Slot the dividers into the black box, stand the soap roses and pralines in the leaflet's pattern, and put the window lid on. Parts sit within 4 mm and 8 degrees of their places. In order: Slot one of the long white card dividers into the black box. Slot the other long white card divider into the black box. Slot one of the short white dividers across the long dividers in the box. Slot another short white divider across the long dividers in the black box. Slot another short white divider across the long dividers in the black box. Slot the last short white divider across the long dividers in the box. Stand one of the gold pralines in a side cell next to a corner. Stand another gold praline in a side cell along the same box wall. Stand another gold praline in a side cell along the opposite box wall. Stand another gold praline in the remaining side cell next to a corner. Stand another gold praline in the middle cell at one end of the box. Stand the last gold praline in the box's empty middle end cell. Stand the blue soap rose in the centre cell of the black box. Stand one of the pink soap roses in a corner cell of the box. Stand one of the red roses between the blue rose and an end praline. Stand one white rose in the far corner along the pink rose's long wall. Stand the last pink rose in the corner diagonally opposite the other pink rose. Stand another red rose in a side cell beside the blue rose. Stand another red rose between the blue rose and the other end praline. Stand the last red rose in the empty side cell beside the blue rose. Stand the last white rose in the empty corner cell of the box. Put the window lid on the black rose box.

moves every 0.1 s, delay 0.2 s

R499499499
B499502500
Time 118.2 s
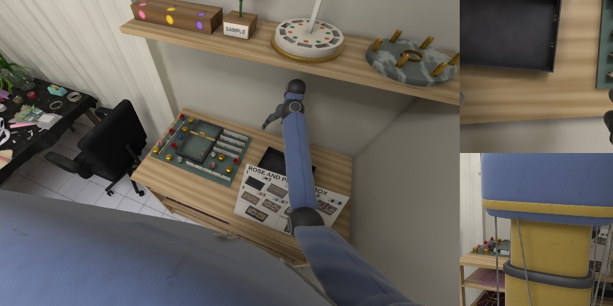C556 R565685408500600500413500549152t500408677i515590678m485590678e561665287 E529557

R498499500 B498507501
B496514501
B493521502
B490528502
B488534503
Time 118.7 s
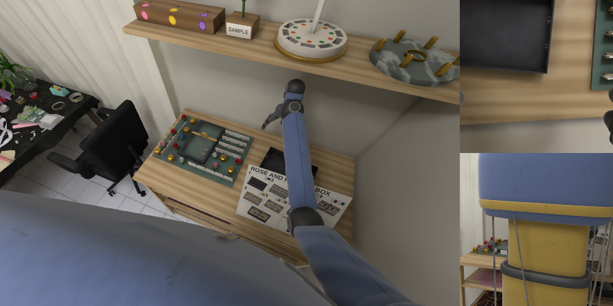C556 R564685409500600500413500549152t500408677i515590678m485590678e561665287 E529557

R499498499 B486540504
B485546504
B483551504
B481555505
B480559505
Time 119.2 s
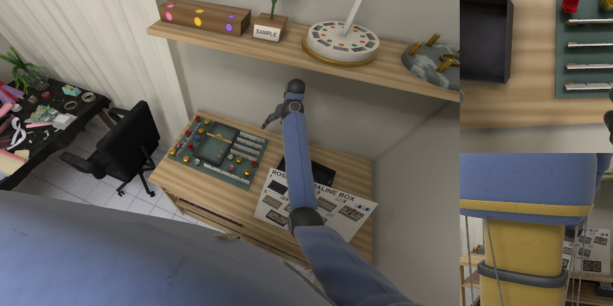C556 R565685409500600500413500549152t500408677i515590678m485590678e564665286 E529557

B479562505
B478564506
B478566506
B477567506
B477567506
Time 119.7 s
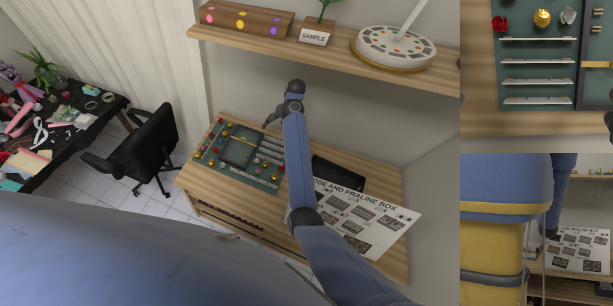C556 R565685409500600500413500549152t500408677i515590678m485590678e565665286 E529557

B477567506
B478565506
B479562506
B480560505
B481557505
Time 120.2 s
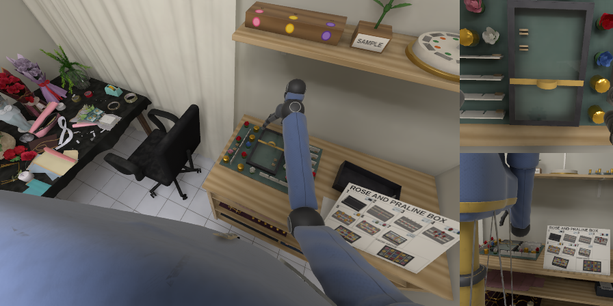C556 R566685408500600500413500549152t500408677i515590678m485590678e566665286 E529557

B482551505
B484547504
B486542503
B488535503
B490529503
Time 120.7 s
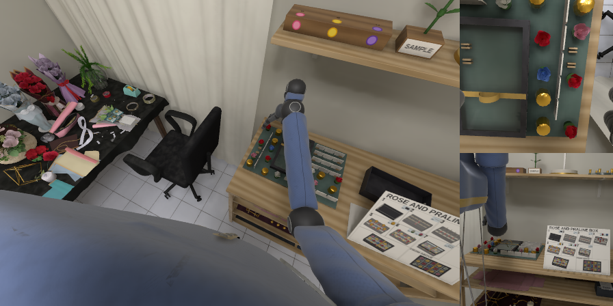C556 R566685408500600500413500549152t500408677i515590678m485590678e565665286 E529557

B493522502
B495516501
B497509501
hold
hold
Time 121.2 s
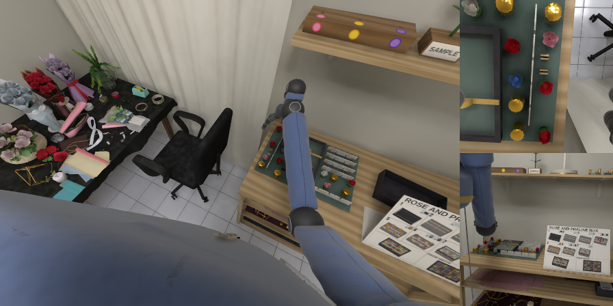C556 R566685409500600500413500549152t500408677i515590678m485590678e563665286 E529557

hold
hold
hold
hold
R503502503503496498500t500507500i500493500m500493500
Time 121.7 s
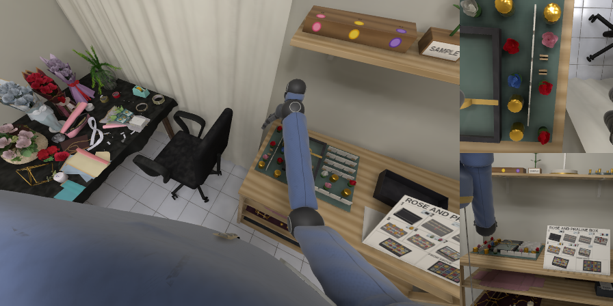C556 R565685409500600500413500549152t500408677i515590678m485590678e561665287 E529557

R509505505505492495500t500512500i500488500m500488500
R512506506506491494500t500511500i500489500m500489500
R513505507507490494500t500509499i500490499m500490499
R514505507507489493500t500507499i500489499m500489499
R514505508508489492500t500506500i500489500m500489500
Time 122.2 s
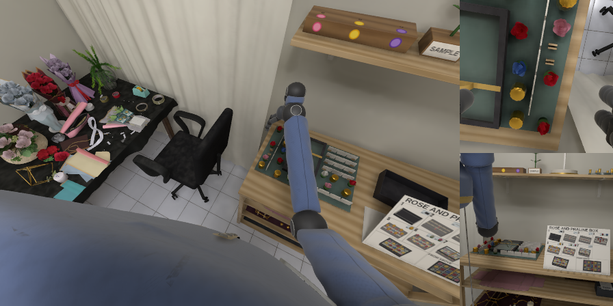C556 R570688411506600508408503539136t500420677i515578679m485578679e564666284 E529557

R515505508508488491500t500506500i500488500m500488500
R516505507507488491500t500507500i500487500m500487500
R517505507507488491500t500508500i500488500m500488500
R517504507507488490500t500508500i500488500m500488500
R518503507507488489500t500508500i500488500m500488500
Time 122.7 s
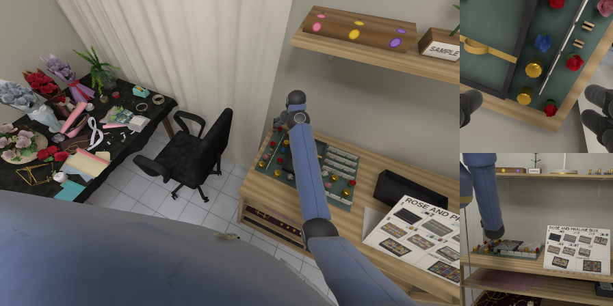C556 R579691416519596523403515519108t500430677i515561678m485561678e573668278 E529557

R518501507507488489500t500509500i500488500m500488500
R518500506506489490500t500510500i500488500m500488500
R517500506505490490500t500510500i500488500m500488500
R517500505505490490500t500510500i500488500m500488500
R516499505505491490500t500511500i500488500m500488500
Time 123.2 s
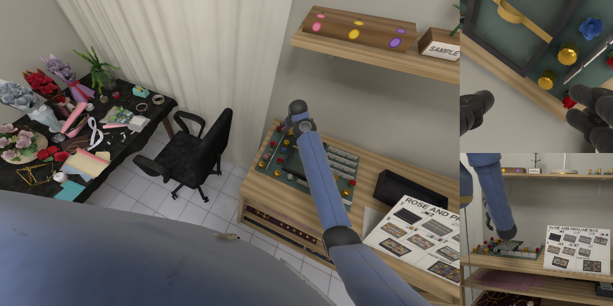C556 R590692421531587538406534500078t500443677i515543678m485543678e589668272 E529557

R515498504504492490500t500512500i500488500m500488500
R513497503503493492500t500512500i500488500m500488500
R507498502502495496500t500512500i500488500m500488500
Rt500512500i500489500m500489500
Rt500512500i500495500m500495500
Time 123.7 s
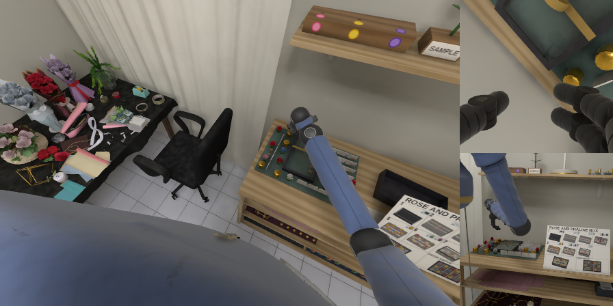C556 R599692423539578549414550489044t500460677i515526678m485526678e608661268 E529557

Rt500512500i500496500m500496500
Rt500512500
Rt500503499i500496499m500496499
R498497500t500510496i500490497m500490497
Rt500503499i500498499m500498499
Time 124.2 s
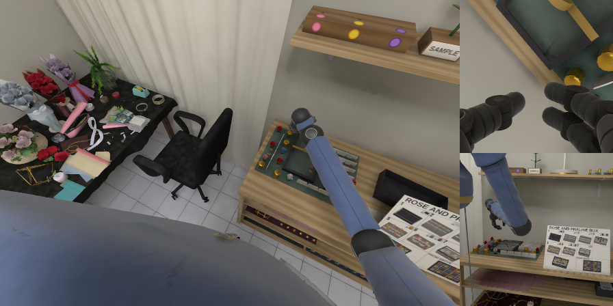C556 R599692423539578550414550489017t500478677i515518678m485518678e609661268 E529557

R498497500t500511497i500494498m500494498
Rt500497502i500505501m500505501
Rt500499501i500501501m500501501
Rt500496503i500505502m500505502
Rt500499501
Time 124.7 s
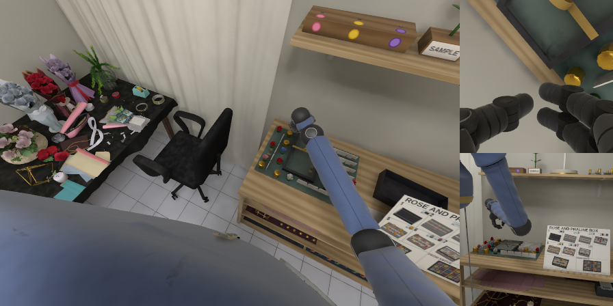C556 R598692424539578550414550489007t500484675i515513677m485513677e609661268 E529557

Re505496503
hold
Re509493505
hold
Re508491506
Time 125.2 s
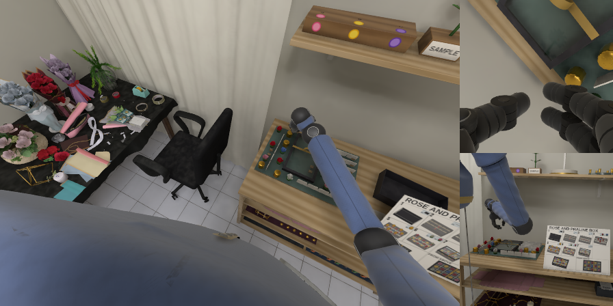C556 R598692424539578550414550489012t500482676i515516678m485516678e611660268 E529557

Re508490507
R499497500e509489508
Re506492508
Re507491509
Re507490510
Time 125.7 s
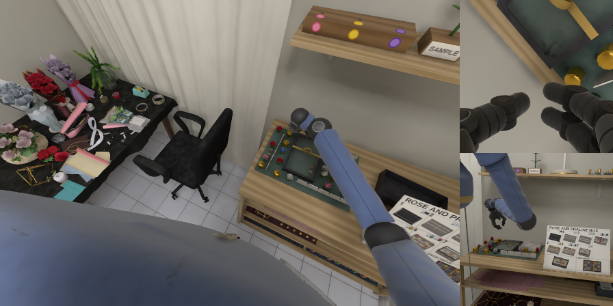C556 R598692423539577550414550489013t500481676i515517678m485517678e617654271 E529557

Re508488510
Re508486511
R498499500499500500500e509485513
R498498500e509484514
Re509483513
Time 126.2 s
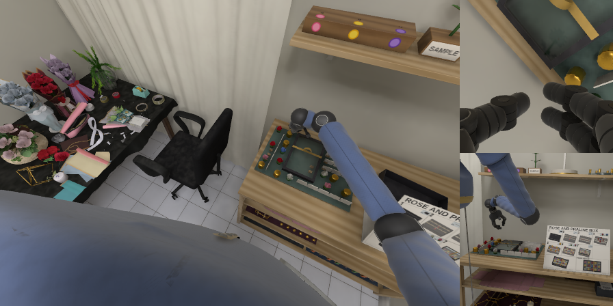C556 R598692423539577550414551489013t500481676i515517678m485517678e623647276 E529557

Re510480514
Re512478516
Re512476516
Re512474517
Re512472517
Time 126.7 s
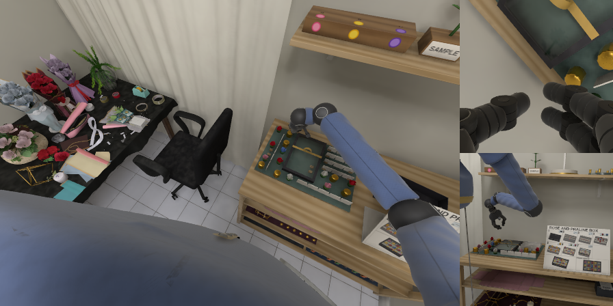C556 R598692423539577550415551489013t500481676i515517678m485517678e630636283 E529557

Re512469518
Re512467518
Re510467518
Re510465518
Re508463519
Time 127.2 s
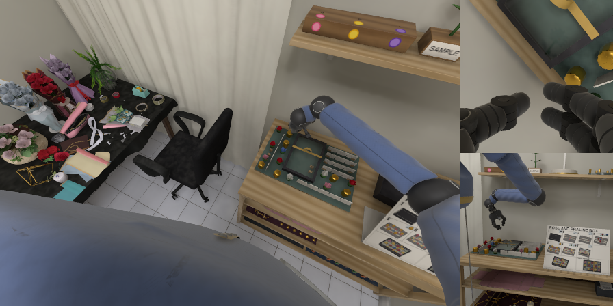C556 R598692423539577550415551489013t500481676i515517678m485517678e637620292 E529557

Re506463519
Re504462519
Re502462519
Re500462519
R498499499e498460520
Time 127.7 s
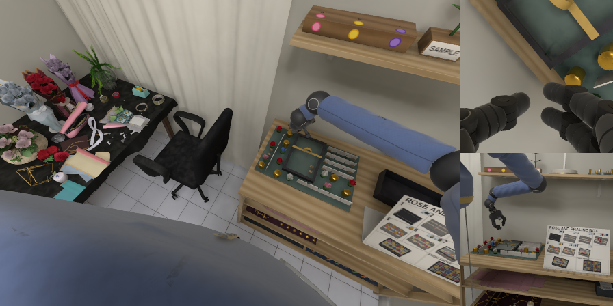C556 R598692423539577550414551489013t500481676i515517678m485517678e641600302 E529557

Re495461520
Re493463519
Re491462519
R499498499e489464518
Re492479511
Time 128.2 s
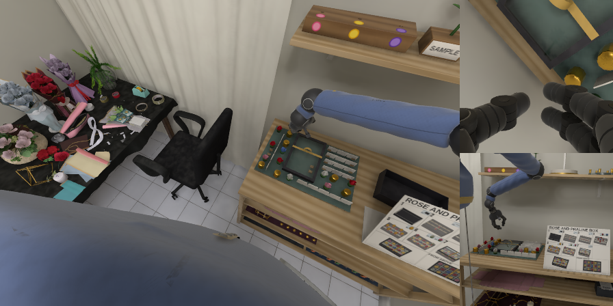C556 R598692423539577550414551489013t500481676i515517678m485517678e639579312 E529557

hold
hold
hold
hold
R498498500
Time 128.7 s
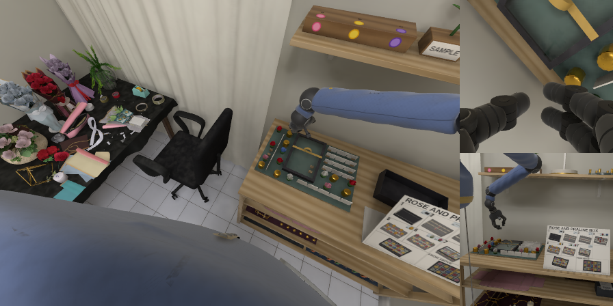C556 R598692423539578550414550489013t500481676i515517678m485517678e636569317 E529557

Re500503500
Re501504500
R499498499
Re501505500
hold
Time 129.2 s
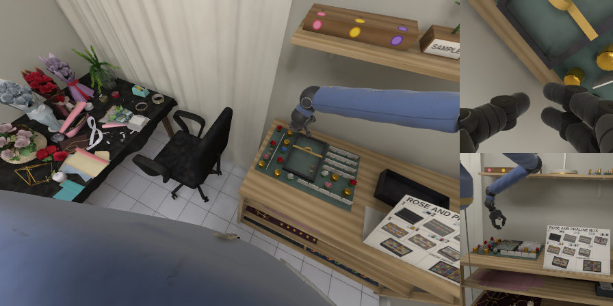C556 R598690423539578549414550489013t500481676i515517678m485517678e637567317 E529557

Re502508499
Re502508499
Re502510500
Re502508500
Re502509500
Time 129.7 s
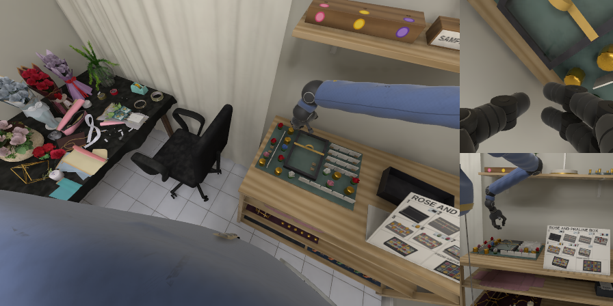C556 R598683423539578550414550489013t500481676i515517678m485517678e638563317 E529557

Re501508500
Re501510500
Re502511499
Re502511499
Re501509500
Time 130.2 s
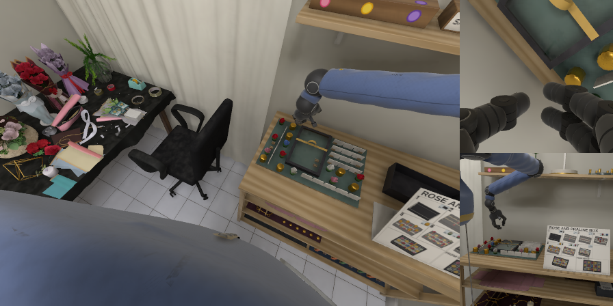C556 R598672423539578550414550489013t500481676i515517678m485517678e639556316 E529557

Re501511500
Re502511499
Re502510499
Re501511499
Re501511499
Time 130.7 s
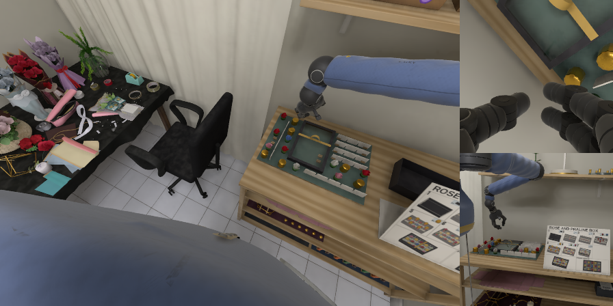C556 R598661423539578550414550489013t500481676i515517678m485517678e641550316 E529557

R499498500e501511499
Re501511499
Re501511499
Re501511499
Re500510499
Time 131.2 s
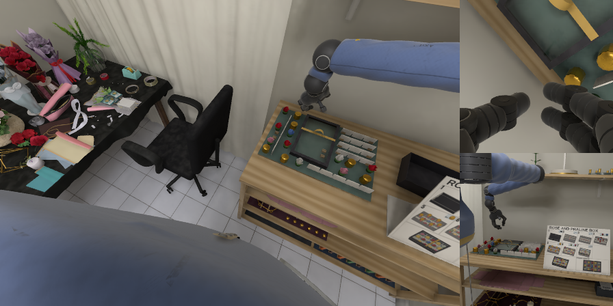C556 R598649423539578550414550489013t500481676i515517678m485517678e642543315 E529557

Re500511499
Re501510498
R499499500e500509500
Re500508500
Re500508500
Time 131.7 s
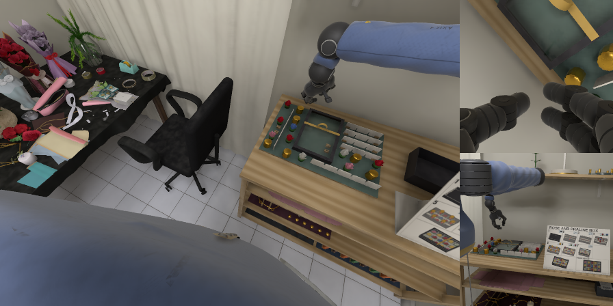C556 R598638423539578550414550489013t500481676i515517678m485517678e642536314 E529557

Re500508500
Re500507500
Re500505500
Re500504500
R498500499
